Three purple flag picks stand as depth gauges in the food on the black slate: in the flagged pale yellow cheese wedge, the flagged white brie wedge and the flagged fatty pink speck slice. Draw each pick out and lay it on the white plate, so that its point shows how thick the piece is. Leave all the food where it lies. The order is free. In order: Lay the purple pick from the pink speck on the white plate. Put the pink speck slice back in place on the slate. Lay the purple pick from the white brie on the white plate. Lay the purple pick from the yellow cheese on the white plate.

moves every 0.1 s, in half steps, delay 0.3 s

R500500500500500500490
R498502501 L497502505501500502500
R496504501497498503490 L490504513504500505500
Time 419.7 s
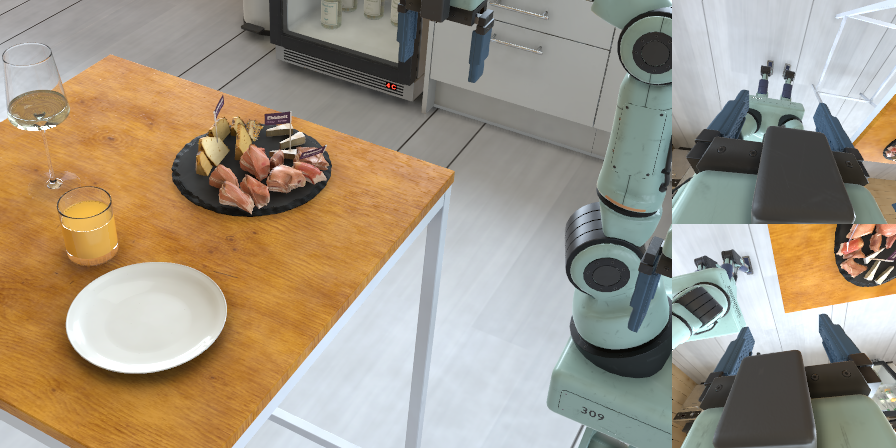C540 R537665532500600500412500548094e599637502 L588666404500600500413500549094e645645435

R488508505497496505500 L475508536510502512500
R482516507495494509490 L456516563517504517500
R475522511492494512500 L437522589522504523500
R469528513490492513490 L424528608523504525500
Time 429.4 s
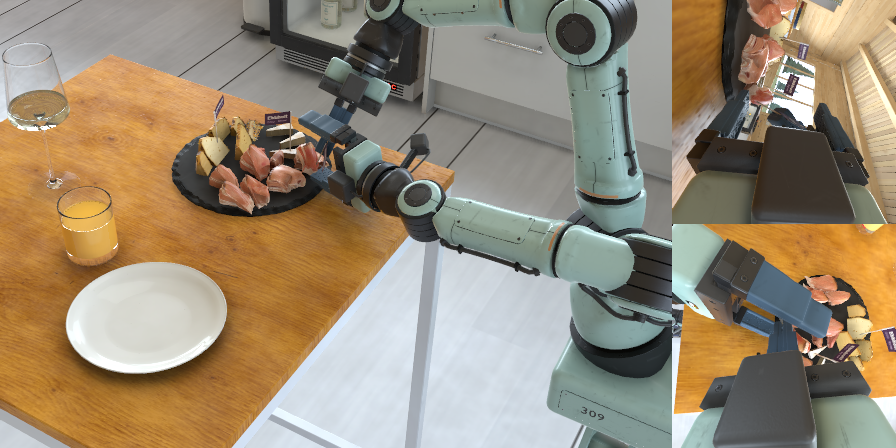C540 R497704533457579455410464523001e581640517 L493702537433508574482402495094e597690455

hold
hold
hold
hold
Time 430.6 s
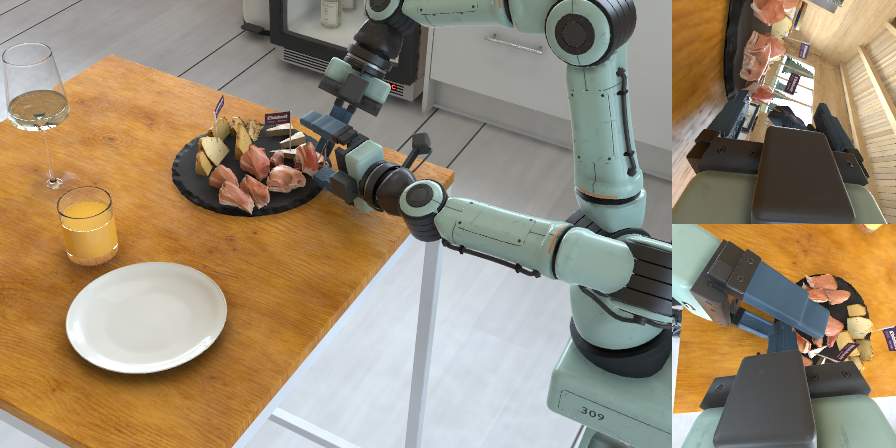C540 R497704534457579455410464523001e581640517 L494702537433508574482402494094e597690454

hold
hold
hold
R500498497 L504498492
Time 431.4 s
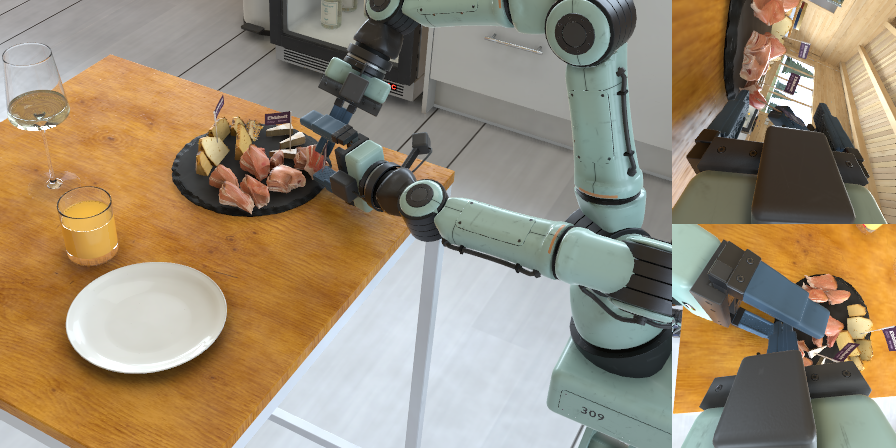C540 R497704534457579455410464523001e581640517 L494702536433508574482402495094e597690453

R484444472497504497500 L555472391497498497500
R470434449493516488500 L557474382495496494500
R459438430484530477500 L558476376492496491500
R451452413477544467500 L554480374491494489500
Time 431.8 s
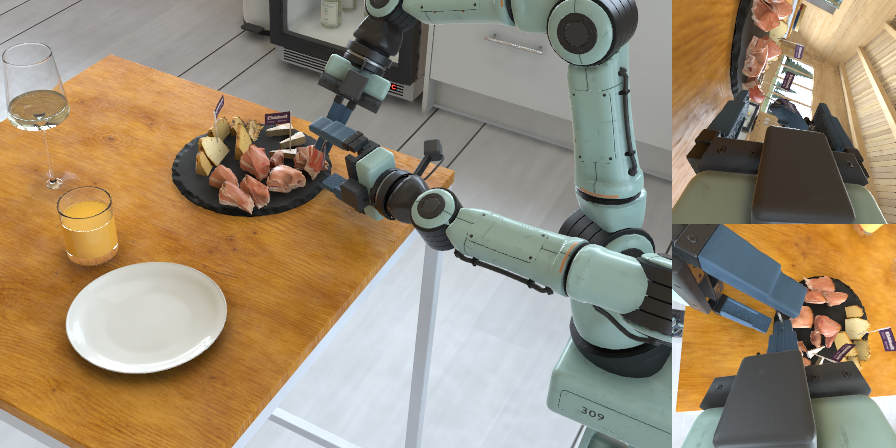C540 R496700533457579455410464523001e583640517 L499699526433509573481402494094e601687437

R445466403471554459500 L551482371490494488500
R444480398468558456500 L550484370490492488500
R441490395467560454500 L549484368490492488500
R441500395467560454500 L549484368490492488500
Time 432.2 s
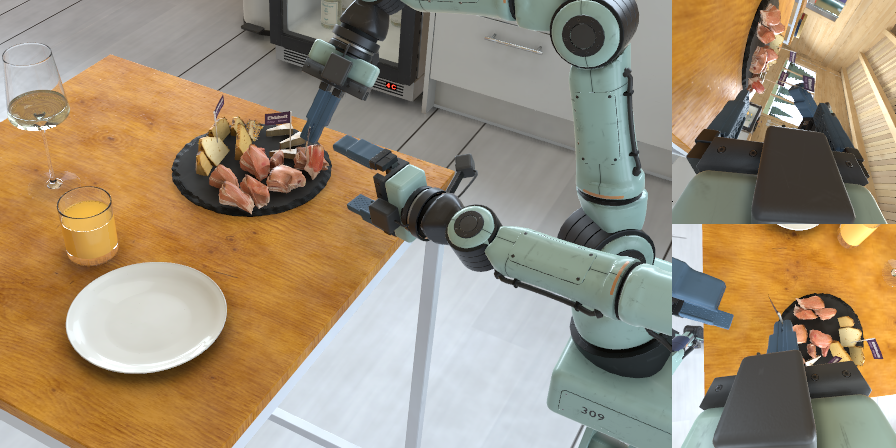C540 R490691522460580456411478540001e580640514 L509695506431514571478403498094e613675423

R441506395469562453500 L547484367490492488500
R440514397469562453500 L547484367490492488500
R441520398468562456500 L545486366490492488500
R441526398468562456500 L545486366490492488500
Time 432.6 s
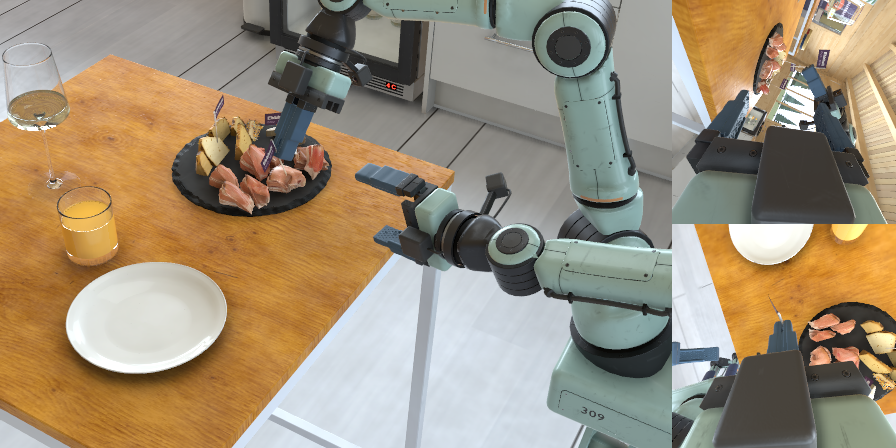C540 R481689505466582454427508568001e572641510 L516693486429522567472404502094e628662419

R441532401468562456500 L542486366490492488500
R441540401467560454500 L542486366491492489500
R442546405467560454500 L540488367491492489500
R444556411467560454500 L538490377491492489500
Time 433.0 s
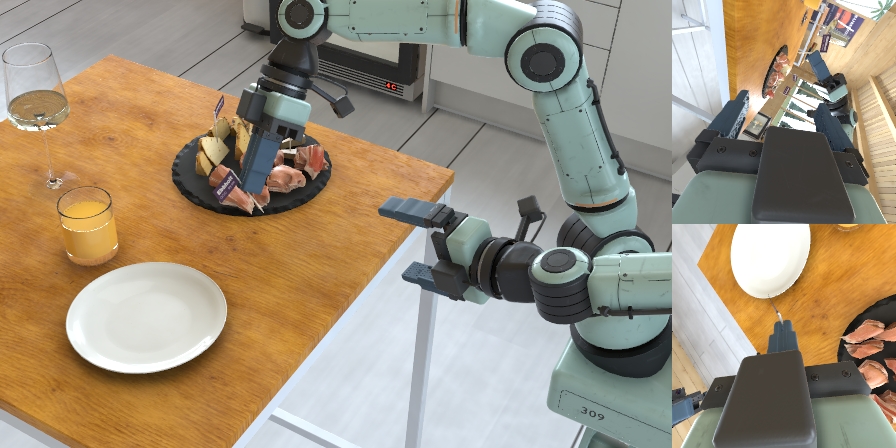C540 R472692489470582451459535584001e562645506 L524690465428530562466406506094e640655418

R446562420468562456500 L534492388490492488500
R454568432468562456500 L528492409488494489500
R461568447468560456500 L521496428489494491500
R470564465470558458500 L513496450494494492500
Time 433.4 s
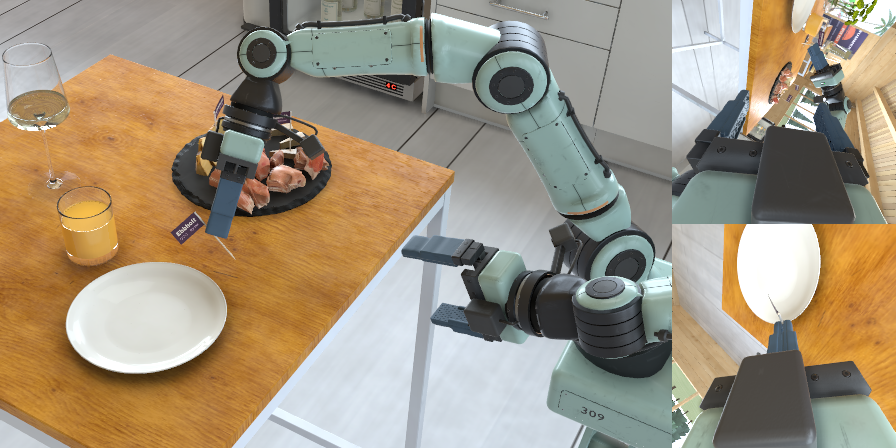C540 R463700474474580446498556583001e551651501 L530689444427537557460409508094e647652417

R479554481472554461500 L508498470495496494500
R488540492479542468500
R495524497485530479517
R499514498491516486500
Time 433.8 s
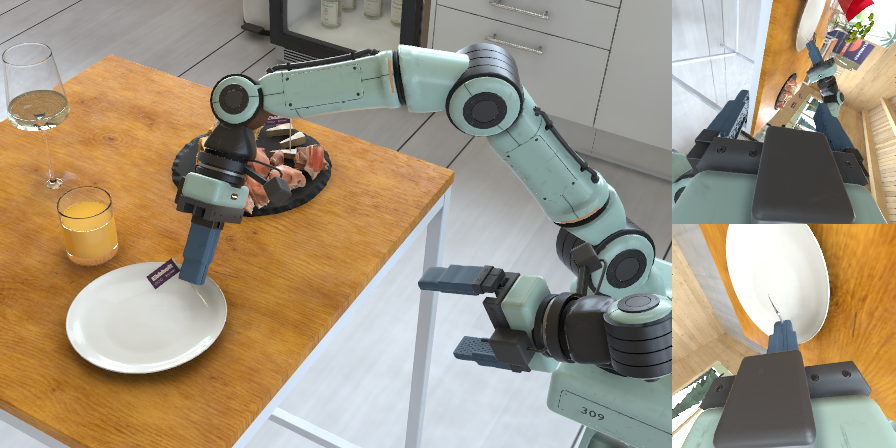C540 R457710465475577441538564567001e545656498 L534688433427544553455412511094e649651417

hold
hold
hold
hold
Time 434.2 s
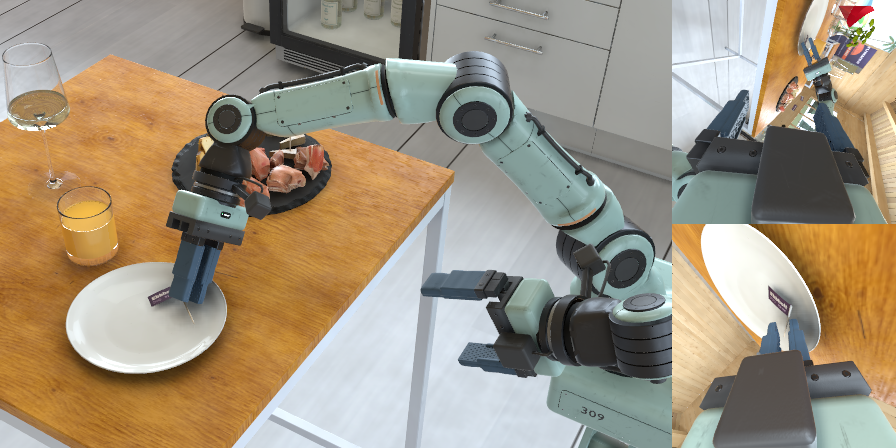C540 R456714465474575439556563554018e544657497 L534687432428545552454412512094e649651417

R505494506
R512486514
R525470534506498501500
R539458556511496501509
R555448579523490499500
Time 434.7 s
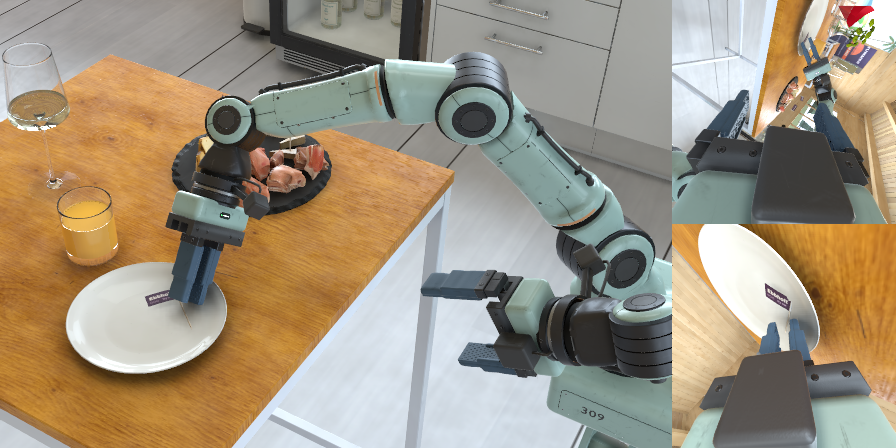C540 R456714465475575439557563553018e545656498 L534687432428545552454412512094e649651417

R565444594531486500516
R572446604541484499500
R574450610544482500524
R576456616546482498500
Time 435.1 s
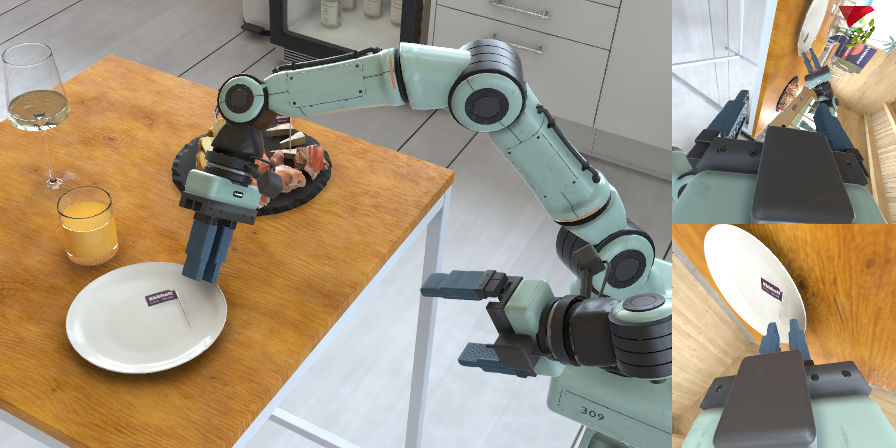C540 R462708474476579443555559559018e551651501 L534687432428545552454412512094e649651417

R577460620546482498508
R576466622546482498500
R576470625547482500508
R574476626547482500500
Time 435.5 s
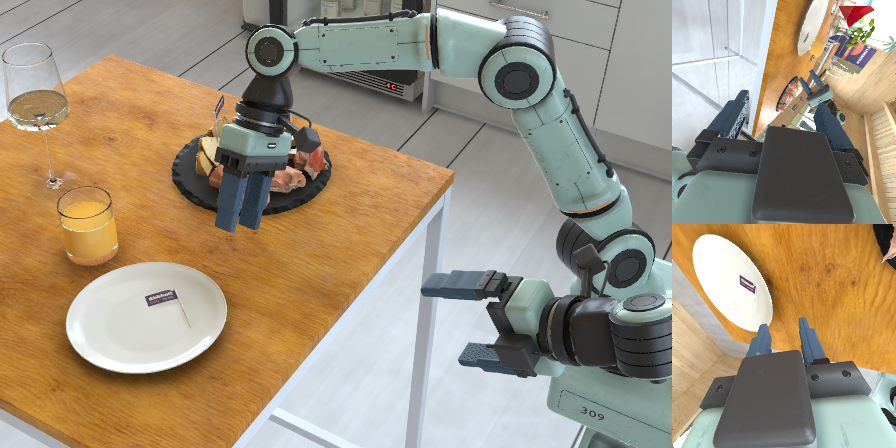C540 R473700491480590461549544576050e561646505 L534687432428545552454412512094e649651417

R574484629547482500504
R571494628546482498500
R566508625546482498500
R555524616547482497500e545488504
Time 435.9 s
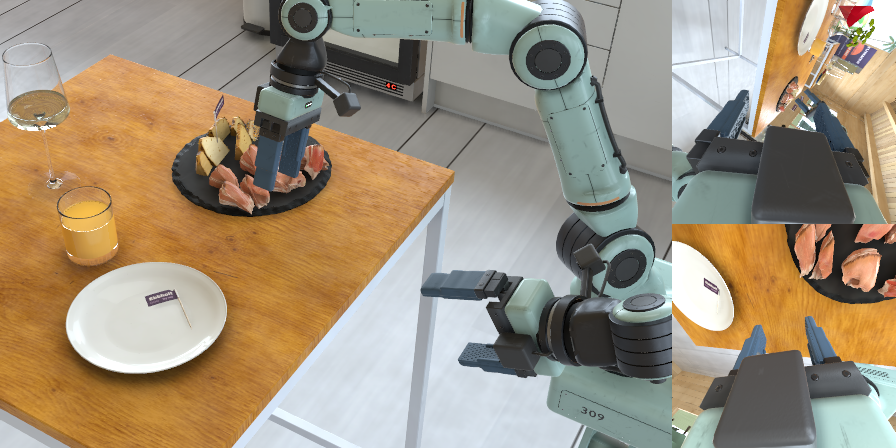C540 R485695511482597483540523588062e571642510 L534687432428545552454412512094e649651417

R543538602546482498500
R527546579546482498500
R513546557541482499500
R504536533533486499500
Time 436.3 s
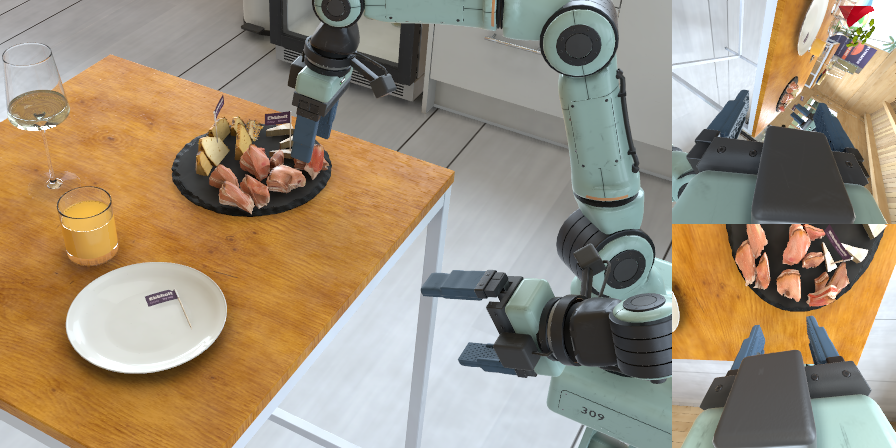C540 R495697530483598505532500595062e579640511 L534687432428545552454412512094e649651417

R500524518523490499500
R499512508
hold
hold
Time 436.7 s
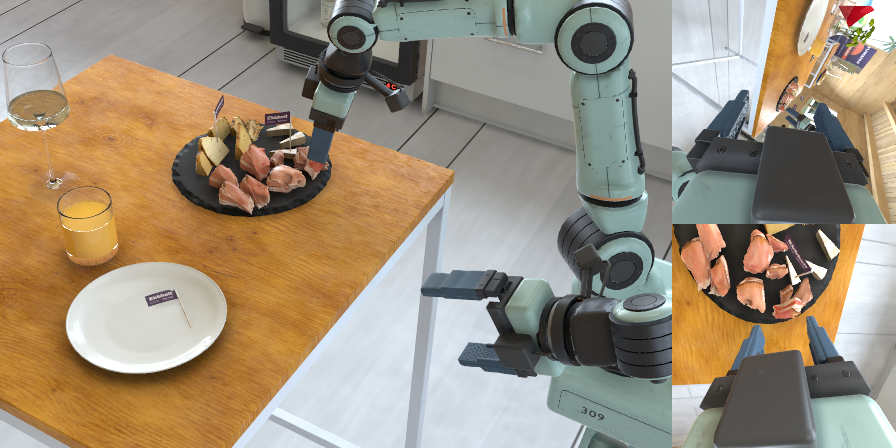C540 R497704540482595525523480595062e581639510 L534687432428545552454412512094e649651417

hold
R498506501500498503496
R498512504498492507500
R496520508497486513500
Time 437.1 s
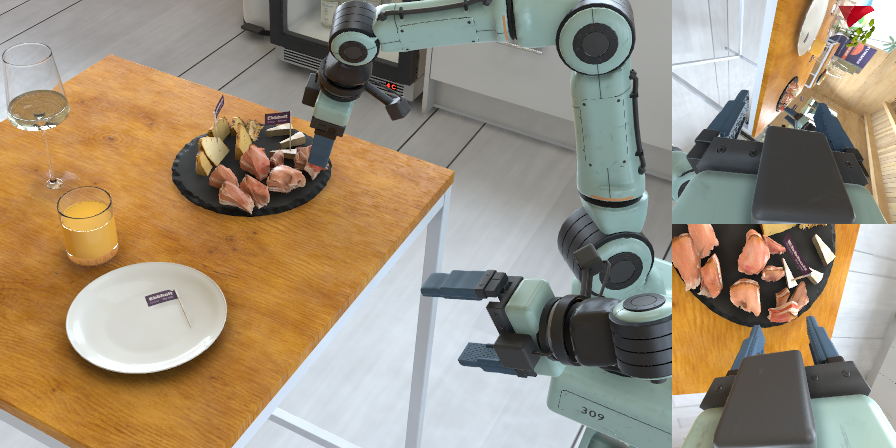C540 R497705540482594528521476595062e581639510 L534687432428545552454412512094e649651417

R493526511496480517500
R491530511497480518500
R491530511497482515500
R492528509
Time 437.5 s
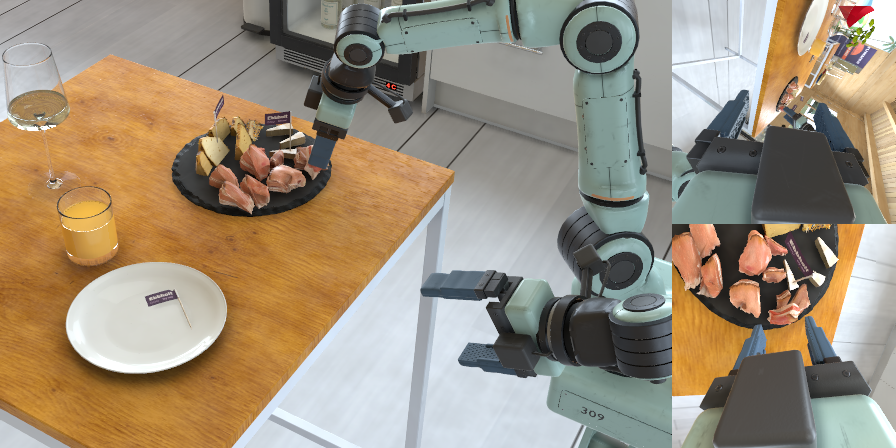C540 R497707541475594525517478596058e583639511 L534687432428545552454412512094e649651417

R492524506
R494520505500498503500
R494514502
hold
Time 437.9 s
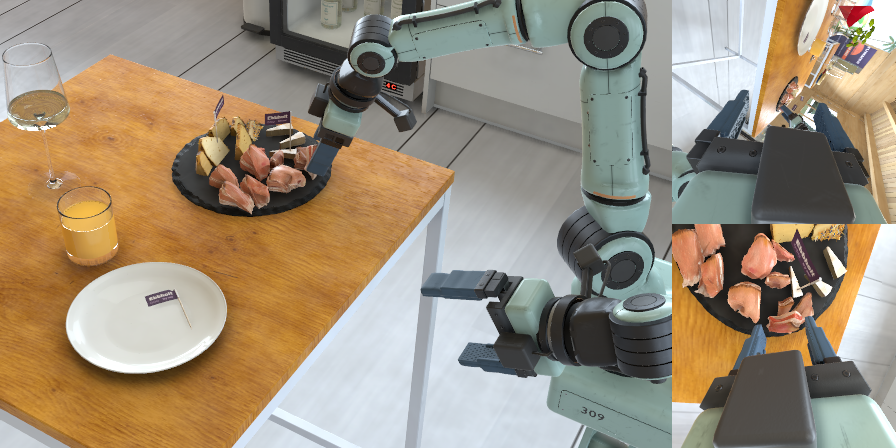C540 R495712543467592522511480597058e585639513 L534687432428545552454412512094e649651417

R498504501
hold
hold
hold
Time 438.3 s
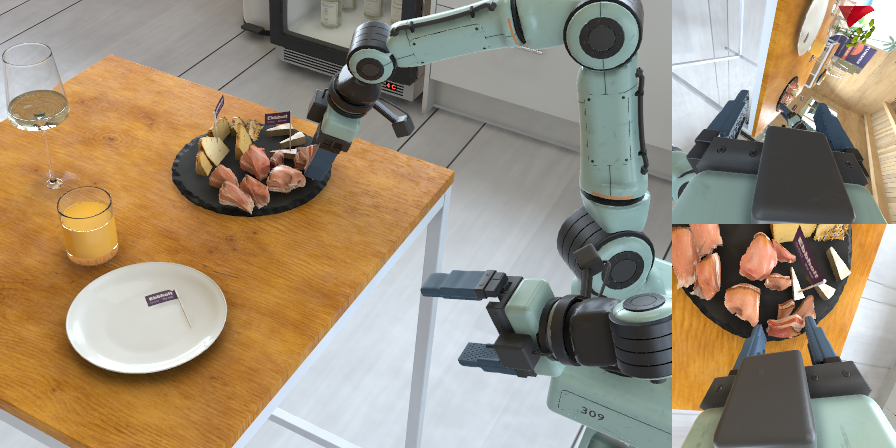C540 R495714543467592522511481598058e584639513 L534687432428545552454412512094e649651417

R501500502
R501500502500500500497
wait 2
R500500500500500500497
hold
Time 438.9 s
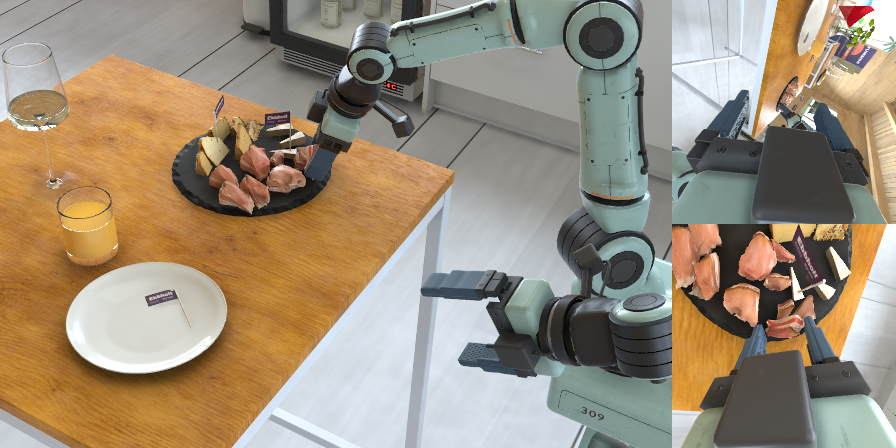C540 R495714543467592522511481598055e584639513 L534687432428545552454412512094e649651417

R500500500500500500497
hold
R500500500500500500497
hold
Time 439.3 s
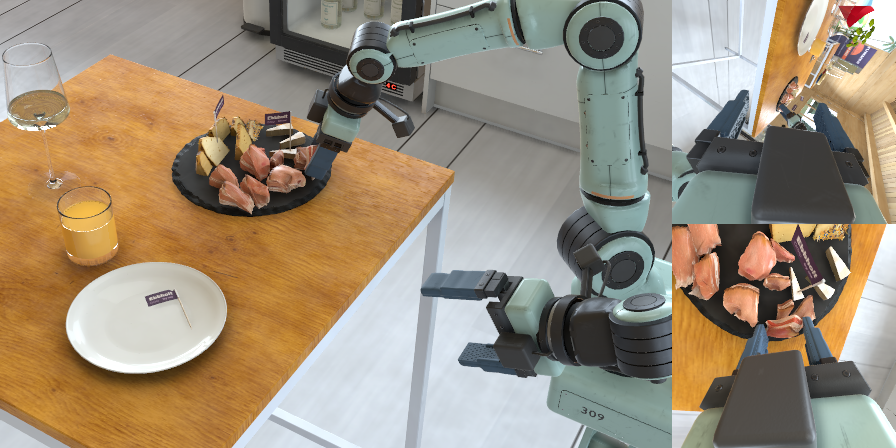C540 R495714543467592522511481598049e584639513 L534687432428545552454412512094e649651417

hold
R500502500499500498497
hold
hold
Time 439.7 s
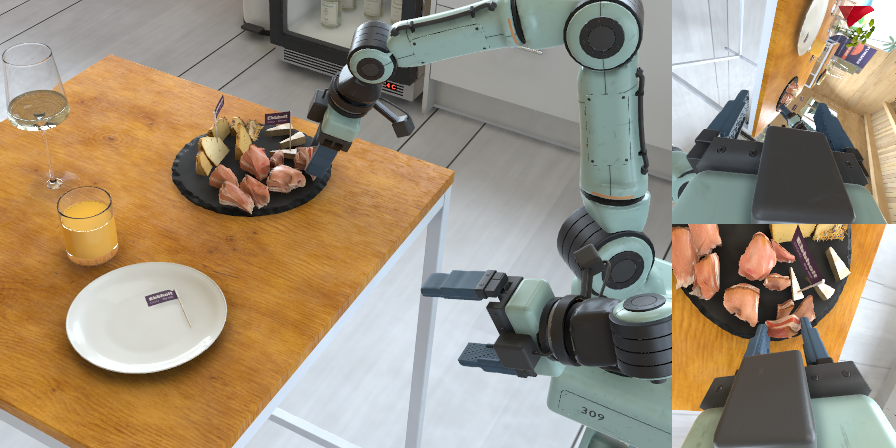C540 R495714543466592522511481598046e584639513 L534687432428545552454412512094e649651417

R499498498500500500497
R499494498
R497488497500500500497
R497482497
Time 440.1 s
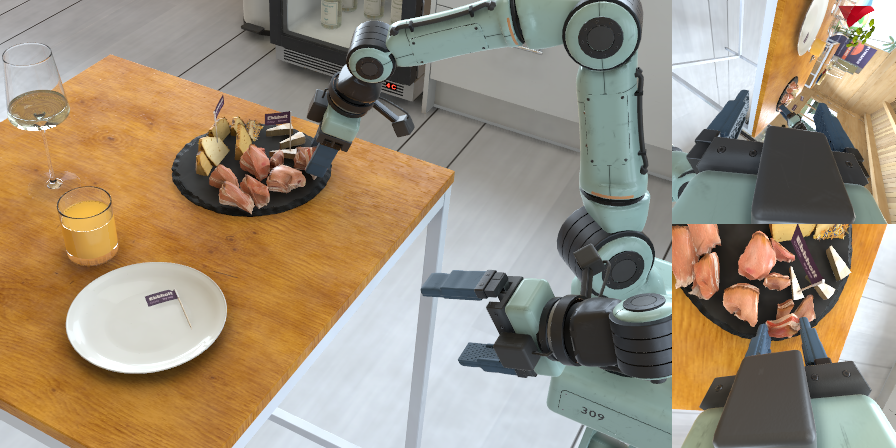C540 R495714543467592521511481598041e584639513 L534687432428545552454412512094e649651417

R497480497500500500497
R499484498
R499490498500500500497
hold
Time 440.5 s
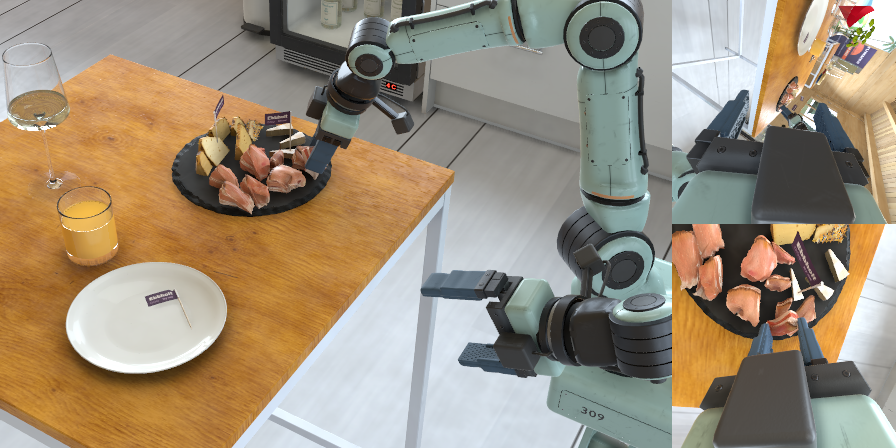C540 R495711543467592521511481598036e584639513 L534687432428545552454412512094e649651417

R500498500500500500497
hold
R500500500500500500497
hold
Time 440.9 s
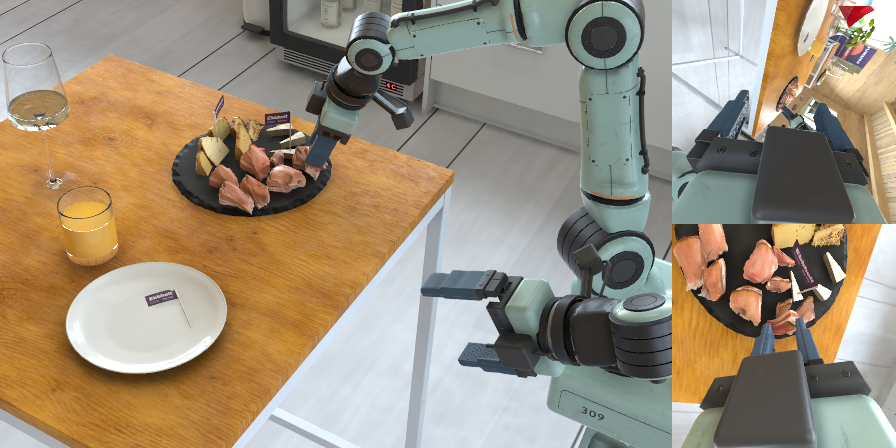C540 R494710543467592521511481598030e585639513 L534687432428545552454412512094e649651417

R500500500500500500497
hold
R500500500500500500497
hold
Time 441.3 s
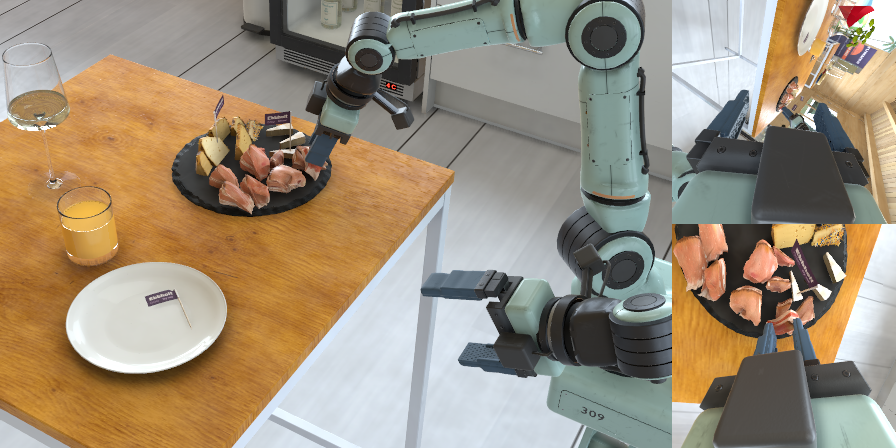C540 R494710543467592521511481598024e585639513 L534687432428545552454412512094e649651417

R500500500500500500497
hold
R500500500500500500497
hold
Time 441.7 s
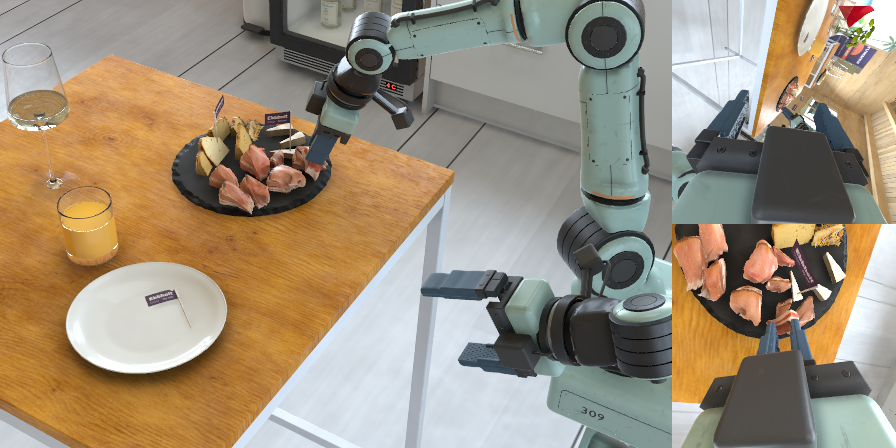C540 R494710543467592521511481598018e585639513 L534687432428545552454412512094e649651417

R500500500500500500497
hold
R500500500500500500497
hold
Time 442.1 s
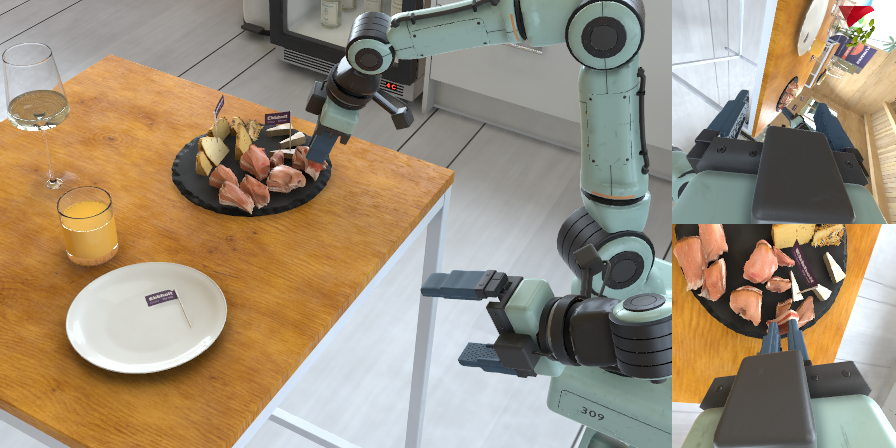C540 R494710543467592521511481598012e585639513 L534687432428545552454412512094e649651417

R500500500500500500497
hold
R500500500500500500508
hold
